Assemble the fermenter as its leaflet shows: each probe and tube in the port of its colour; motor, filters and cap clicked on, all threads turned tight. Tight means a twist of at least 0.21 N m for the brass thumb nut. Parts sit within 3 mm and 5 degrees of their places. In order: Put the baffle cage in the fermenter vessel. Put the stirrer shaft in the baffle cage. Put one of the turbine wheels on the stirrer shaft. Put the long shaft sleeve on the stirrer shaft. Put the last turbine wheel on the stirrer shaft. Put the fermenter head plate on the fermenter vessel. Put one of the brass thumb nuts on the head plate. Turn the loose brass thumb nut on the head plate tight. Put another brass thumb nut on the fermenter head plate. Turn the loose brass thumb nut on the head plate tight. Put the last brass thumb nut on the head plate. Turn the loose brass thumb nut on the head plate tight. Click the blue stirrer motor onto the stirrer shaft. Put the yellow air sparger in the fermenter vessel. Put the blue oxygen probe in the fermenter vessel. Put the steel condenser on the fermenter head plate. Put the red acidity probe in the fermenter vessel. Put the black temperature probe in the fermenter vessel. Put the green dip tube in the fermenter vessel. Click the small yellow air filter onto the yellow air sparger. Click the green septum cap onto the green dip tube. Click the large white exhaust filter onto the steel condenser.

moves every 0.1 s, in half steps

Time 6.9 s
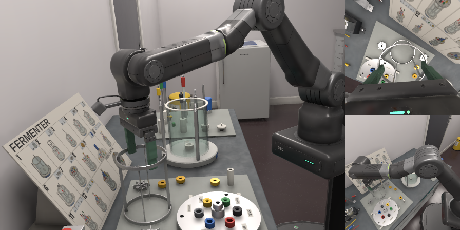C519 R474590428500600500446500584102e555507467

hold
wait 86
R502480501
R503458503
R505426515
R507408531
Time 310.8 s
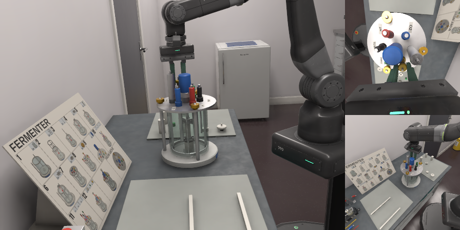C519 R500565518500600500401500488022e587474512

hold
hold
R504500500500500500510
hold
hold
hold
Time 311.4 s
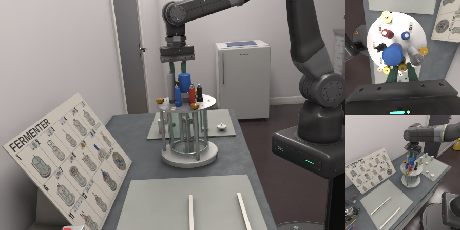C519 R500565518500600500401500488032e587474512

hold
hold
hold
hold
R502482501
R502464501
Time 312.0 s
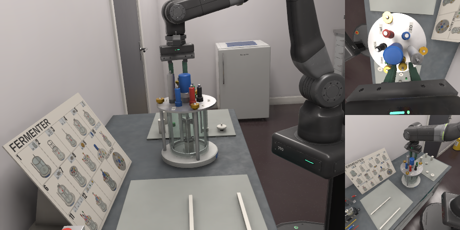C519 R500564518500600500401500488032e587474512

R502446501
R501440503500500500504
R499454514500502500500
R497482531500504500500
R493520551500506500500
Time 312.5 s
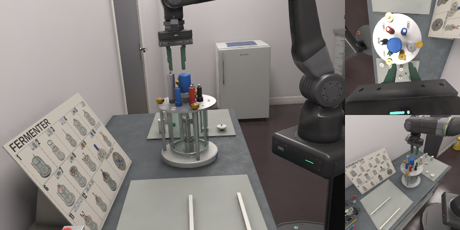C519 R500553522500600500401500490032e590473514

R492550565500506500500
R491566574500506500500
R490568575502506501500
R491572574502506501500
R492574570500506500500
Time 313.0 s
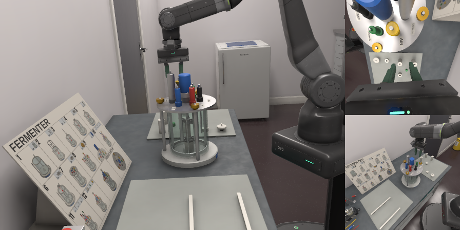C519 R497570541500600500400500496036e580477519

R493576568500506500500
R491574567502506501500
R490574569502506501500
R490574569502506501500
R491574567499506502500
